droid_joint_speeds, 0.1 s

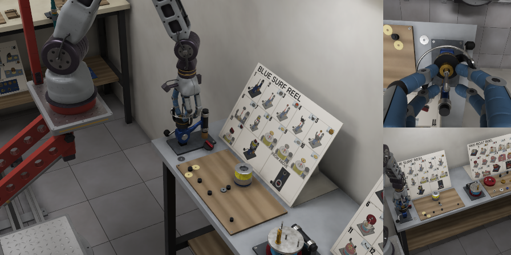R joints 35 24 132 0 24 -129, 569 -227 124, 0 0 -100, -7 100 0, 25, tips 19 -20 147, 18 21 147, -18 21 147, -18 -20 147. Torso joints 481. Base. Camera -119 -1538 1105, 39 72 -58, 88 -47 1

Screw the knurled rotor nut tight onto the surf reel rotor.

[-0.03, -0.01, 0.04, 0.07, -0.02, -1.53, 0.80, 0.000, 0.000, 0.000, 0.000, 0.000, 0.000, 0.000, 0.000, 0.000, 0.000, 0.000, 0.000, 0.000, 0.000, 0.000, 0.00]
